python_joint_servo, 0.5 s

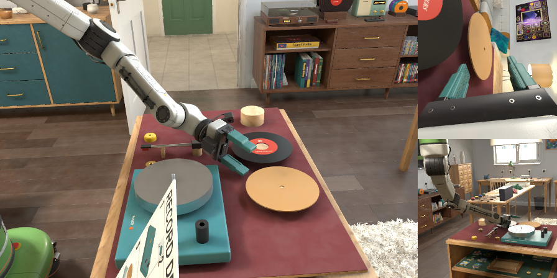R joints -29 50 104 67 95 -12 -62, 988 -206 71, 69 -68 -24, 18 -17 97, 71. Torso joints 557. Base. Camera 869 -948 562, 3 87 -50, 100 -5 -3
arm.servo_j([-0.507, 0.876, 1.815, 1.167, 1.653, -0.218, -1.090])
arm.gripper.move(0.071)
torso.move(0.557)
base.move(0.000, 0.000, 0.000)

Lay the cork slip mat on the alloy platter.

arm.servo_j([-0.331, 0.923, 1.874, 0.970, 1.723, -0.336, -1.320])
